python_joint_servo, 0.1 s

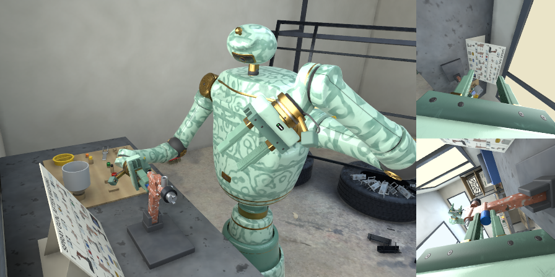R joints 28 16 -25 92 128 -76 47, 464 2 169, 2 100 0, -17 0 -99, 22. L joints 2 90 42 112 -100 94 -110, 439 402 434, 62 -35 -71, 70 -18 70, 52. Torso joints 338. Base. Camera 805 868 708, -51 -78 -37, -85 53 4
right.servo_j([0.488, 0.286, -0.437, 1.607, 2.237, -1.326, 0.819])
right.gripper.move(0.022)
left.servo_j([0.032, 1.573, 0.728, 1.947, -1.753, 1.640, -1.923])
left.gripper.move(0.052)
torso.move(0.338)
base.move(0.000, 0.000, 0.000)

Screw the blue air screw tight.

right.servo_j([0.520, 0.345, -0.516, 1.607, 2.290, -1.252, 1.215])
right.gripper.move(0.000)
left.servo_j([0.033, 1.572, 0.728, 1.947, -1.754, 1.642, -1.923])
